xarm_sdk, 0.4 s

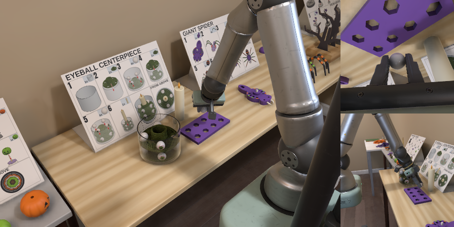R 488 -105 77, 46 -26 -85, 55 83 5, 27. Base. Camera -197 608 788, 63 -50 -60, -64 -76 -4
arm.set_servo_cartesian([487.8, -105.3, 76.9, 176.6, 31.7, 144.5])
arm.set_gripper_position(208)
base.move(0.0, 0.0, 0.0)

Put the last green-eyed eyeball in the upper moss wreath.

arm.set_servo_cartesian([488.1, -96.3, 93.5, 174.9, 29.2, 138.1])
arm.set_gripper_position(0)
